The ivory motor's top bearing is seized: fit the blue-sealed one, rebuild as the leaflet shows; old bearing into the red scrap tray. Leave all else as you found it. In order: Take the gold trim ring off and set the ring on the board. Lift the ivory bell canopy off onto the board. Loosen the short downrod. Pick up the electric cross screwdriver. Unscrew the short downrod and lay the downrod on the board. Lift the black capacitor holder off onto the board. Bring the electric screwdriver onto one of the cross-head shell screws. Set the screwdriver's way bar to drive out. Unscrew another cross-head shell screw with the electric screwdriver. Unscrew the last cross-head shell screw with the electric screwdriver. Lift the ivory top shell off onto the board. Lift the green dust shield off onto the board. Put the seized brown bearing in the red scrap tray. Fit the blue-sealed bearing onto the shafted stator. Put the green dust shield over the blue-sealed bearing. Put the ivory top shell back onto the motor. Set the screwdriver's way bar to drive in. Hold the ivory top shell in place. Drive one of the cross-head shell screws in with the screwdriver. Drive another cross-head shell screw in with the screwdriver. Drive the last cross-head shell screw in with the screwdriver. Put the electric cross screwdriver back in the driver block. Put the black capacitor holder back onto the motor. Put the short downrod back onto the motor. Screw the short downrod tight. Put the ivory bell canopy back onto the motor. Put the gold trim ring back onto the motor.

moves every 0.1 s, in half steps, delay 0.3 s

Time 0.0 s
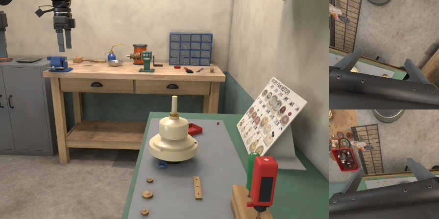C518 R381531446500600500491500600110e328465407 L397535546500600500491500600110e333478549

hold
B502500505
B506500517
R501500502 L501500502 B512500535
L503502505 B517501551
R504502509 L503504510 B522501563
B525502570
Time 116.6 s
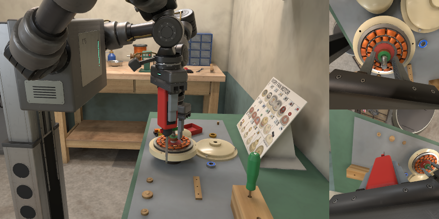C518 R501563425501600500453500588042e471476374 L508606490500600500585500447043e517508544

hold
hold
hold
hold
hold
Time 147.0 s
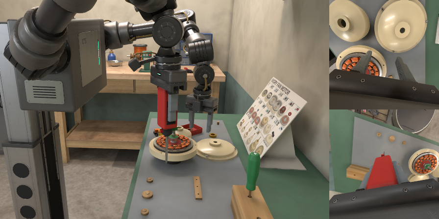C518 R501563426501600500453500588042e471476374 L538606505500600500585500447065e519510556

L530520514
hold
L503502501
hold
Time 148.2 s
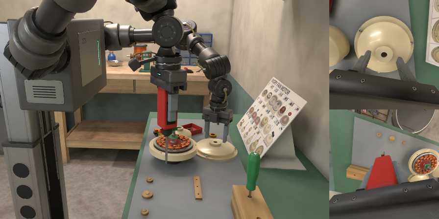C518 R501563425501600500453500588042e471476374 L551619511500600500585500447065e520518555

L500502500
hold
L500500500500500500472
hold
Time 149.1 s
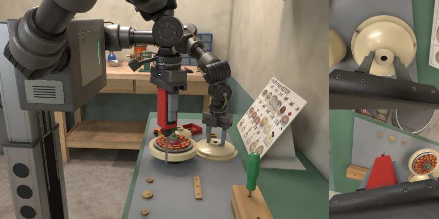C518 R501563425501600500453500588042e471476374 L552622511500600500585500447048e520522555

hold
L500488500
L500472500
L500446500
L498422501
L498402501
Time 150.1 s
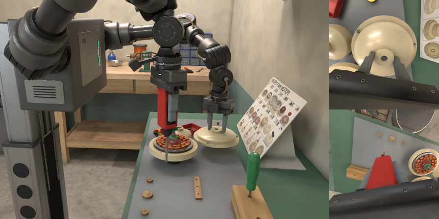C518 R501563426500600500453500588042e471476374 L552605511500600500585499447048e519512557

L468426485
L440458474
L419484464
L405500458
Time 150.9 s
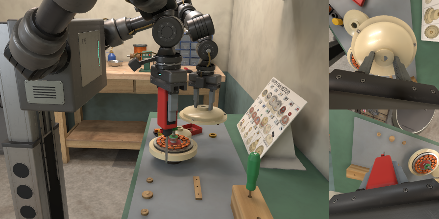C518 R501563426500600500453500588042e471476374 L533582502501600500585499447048e515494559

L421502464
L442502473
L463500485
L483498493
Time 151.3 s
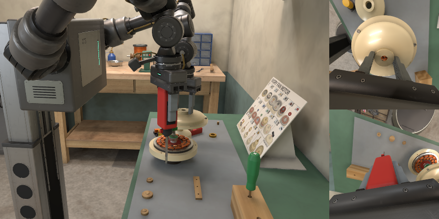C518 R501563425501600500453500588042e471476374 L515583493501600500585499447048e514493552

hold
hold
hold
L500512500
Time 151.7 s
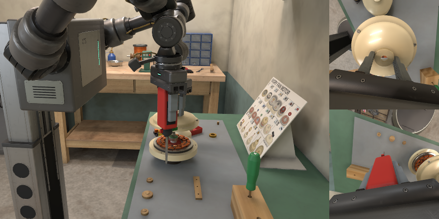C518 R501563425501600500453500588042e471476374 L508583490500600500585500447048e514494548

L500526500
L498544501
L501550502
L499546503e506528490
L498530501
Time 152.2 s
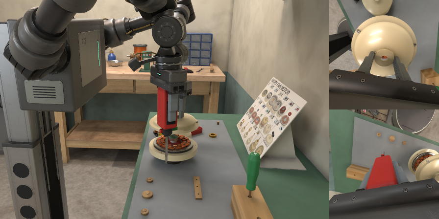C518 R501563425501600500453500588042e471476374 L508586490500600500585500447048e514496547

L498524501
L498526501
L500534500
L500540500
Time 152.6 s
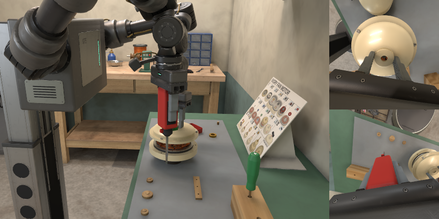C518 R501563425500600500453500588042e471476374 L508595490500600500585500447048e516502546

L498534501
L498522501
L498510501
hold
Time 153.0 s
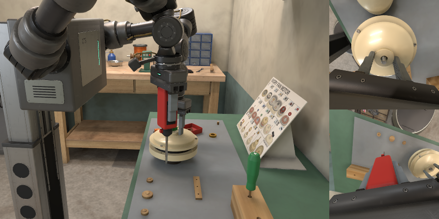C518 R501563425501600500453500588042e471476374 L508604490500600500585500447048e517509545

hold
hold
L500502500500498500511
hold
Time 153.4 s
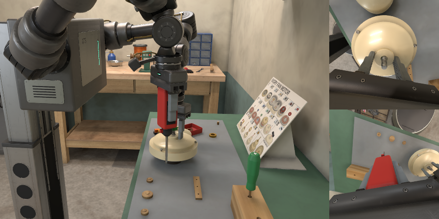C518 R501563425501600500453500588042e471476374 L508606490500600500585500447048e517510545

hold
hold
R499498503 L500498500
R497498513500496500500 L498486501
R496498529500492500500 L498470501
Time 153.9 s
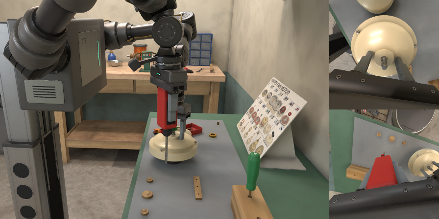C518 R501563425501600500453500588042e471476374 L508606490500600500585500447059e517510544

R496500554500484500500 L499444503
R495504579498478501500 L499426503498502501497
R492506600498472501500 L500426500492502506500e492450529
R492506609500468500500 L499442498486500512500e498466550
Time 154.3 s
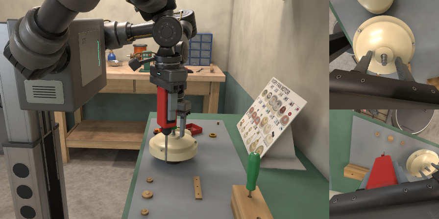C518 R500564431501600500448500586042e474475378 L508600490500600500585500447059e517506545

R491506612502466499500e544486596 L498456496477500516486
R492506609503468501500e540490596 L498468496471502519476
R493504602501470502500 L497476495468502521500
R494504590500474500500 L497480495466502522490
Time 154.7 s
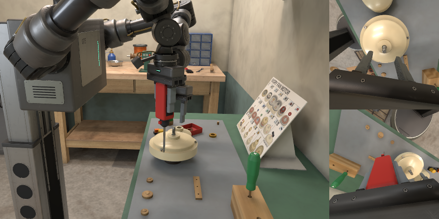C518 R499565449500600499433501574042e483473391 L508588490495600493585500447049e516499551

R495504565500480500500 L497482495466502522500
R495500543502488499500 L497482495468502521490
R496498518502494499500 L496480493468502521500
L496478493468502521495
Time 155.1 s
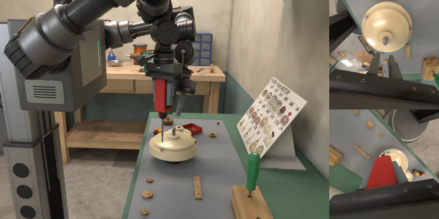C518 R498567470500600499419501558042e491472414 L508583489479592468584500445022e518506571

R499498498 L497478495470502520500
L499482498471502519495
L499488498480500514500
L498492496487500509500
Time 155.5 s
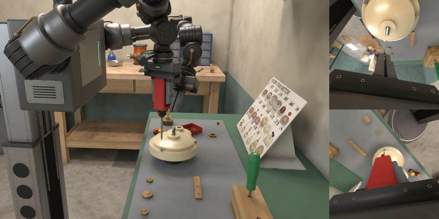C518 R497567473501600500417500556042e492472416 L507579488467581451583500444003e517513581

L495494489
L487498482
L480498474
L478500469
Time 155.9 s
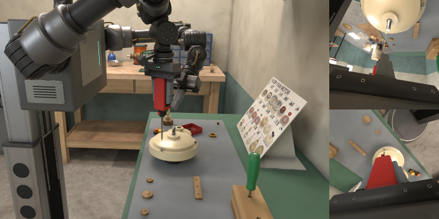C518 R497567473500600500417500556042e492472416 L507577487461571441583500444000e516520589

L478500471
L483500475
L487498482
L488498486
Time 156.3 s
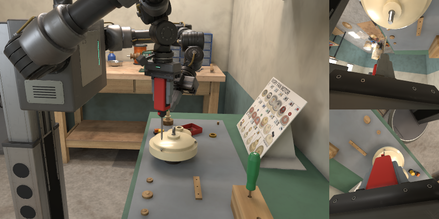C518 R497567473500600500417500556042e492472416 L503577482461571442583500444000e517521585

L493500490
hold
hold
hold
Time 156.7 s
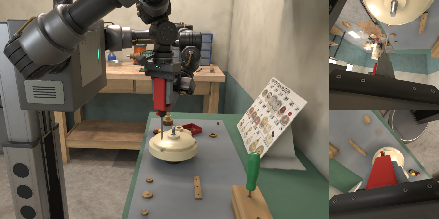C518 R497567472500600499417500556042e492472416 L501577478461571442583500444000e518521581

L504500509
L512500523
L528506546e492494542
L540512565e487494554
L548532577498498501500e481508561
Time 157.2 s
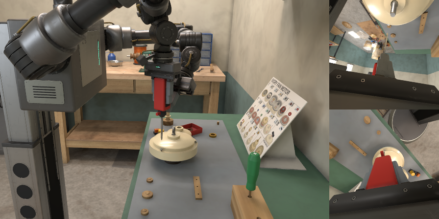C518 R497567473500600500417500556042e492472416 L502577480461571442583500444000e518521583

L545552576500496500500
L542570571500496500500
L534578559500496500500
L521582537
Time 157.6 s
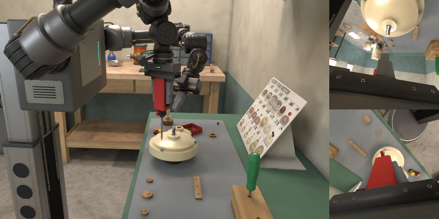C518 R497567473500600500417500556042e492473416 L509581492461571441583500445000e515521592

L508580516
L501562502
L499542498
L499526498
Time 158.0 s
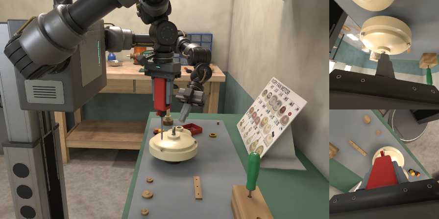C518 R497567473500600500417500556042e492472416 L516597503462570440584500446000e513529599

L497520499
hold
L500506500
hold
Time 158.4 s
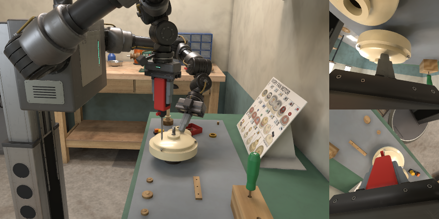C518 R497567473500600500417500556042e492472416 L516606502462570440584500446000e513535597

hold
R503510501
R503524501
R503532501
R500532500
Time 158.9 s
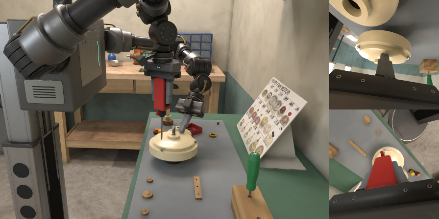C518 R497567473501600500417501556042e492473416 L516606503462570440584499446000e513536598

R500528500
R500524500e508512507
R502520499e505510506
R502518499e507510505
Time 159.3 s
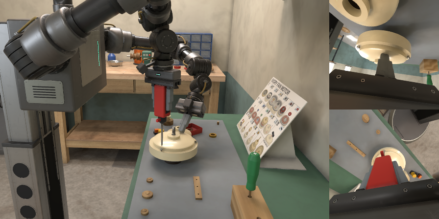C518 R497574473500600500417500556042e495477417 L516606503462570440584499446000e513536598

R502516499e506510504
hold
R504516498500500500500
hold
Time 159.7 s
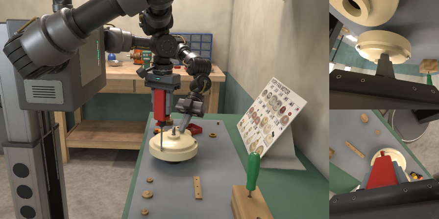C518 R497576473500600500417500556042e496479418 L516606503463570440584499447000e513536597

hold
R501516497
hold
R502518499
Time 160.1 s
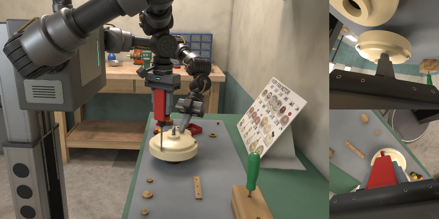C518 R497576473500600500417500556042e496479418 L516606503463570440584499447000e513536598

hold
hold
hold
hold
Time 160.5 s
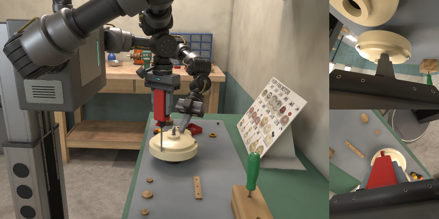C518 R497576473500600499417501556042e496479418 L516606503463570440584499447000e513536598

hold
hold
hold
R503518496
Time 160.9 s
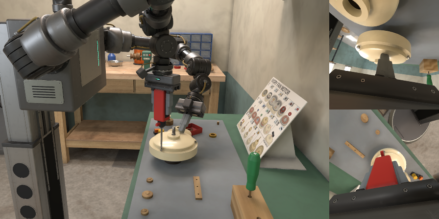C518 R497576473500600499417500556042e496479418 L516606503463570440584499447000e513536598

hold
hold
hold
hold
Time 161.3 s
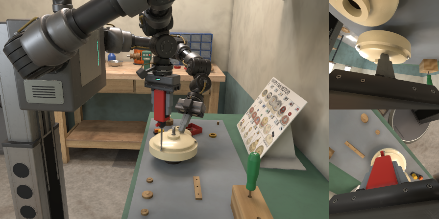C518 R497577473500600500417500556042e496479418 L516606503463570440585499447000e513536598

R502516499
R502516499
hold
hold
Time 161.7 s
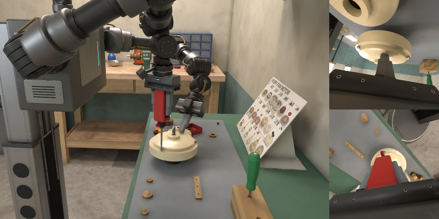C518 R497577473500600500417500556042e496479418 L516606503463570440585499447000e513536598

hold
hold
hold
hold
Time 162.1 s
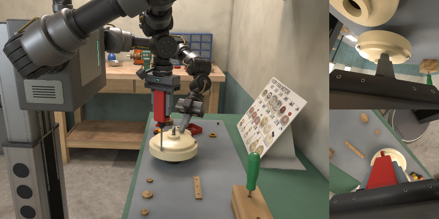C518 R497577473500600500417500556042e496479418 L516606503463570440584499447000e513536598

hold
hold
hold
hold
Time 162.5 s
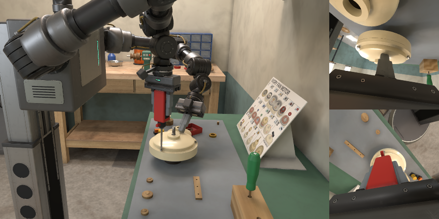C518 R497577473500600500416500554042e496479418 L516606503463570440584499446000e513536598

hold
R504504498
R502490499
R502460499
R501430502
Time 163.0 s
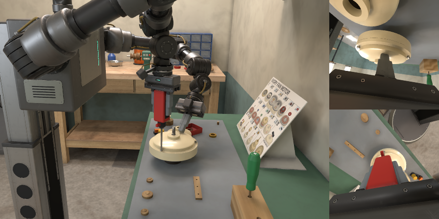C518 R497577473500600500417500556042e496479418 L516606503463570440584499446000e513536598

R499422516
R500442536
R505472563e495480556
R506496582e505494580
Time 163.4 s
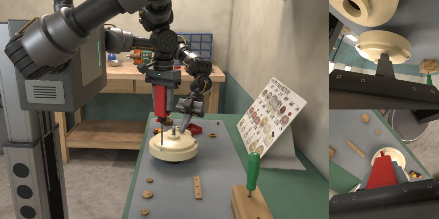C518 R497570473500600500417500556042e493475417 L516606503462570440584500446000e513536598

R504510597e512508595
R503514599e510514596
R503514595e504516592
R503512581e499514579
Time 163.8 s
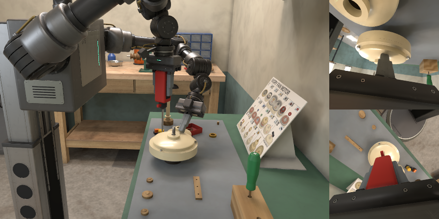C518 R498563487500600499417500556042e492471432 L516606503462570440584499446000e513536598

R503508559e497510557
R503504537
R501502515
hold
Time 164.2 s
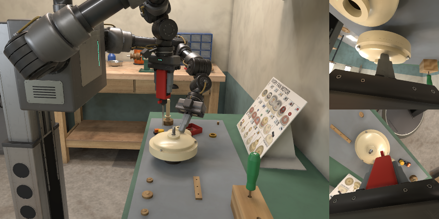C518 R498566504500600499417500556042e493473446 L516606503462570440584499446000e513536598

R502498499
R502498499
hold
hold
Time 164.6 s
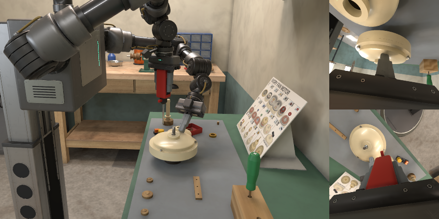C518 R498567509500600500417500556042e493474451 L516606503462570440584499446000e513536598

R502510499
R502524499
R502532499
R502532499
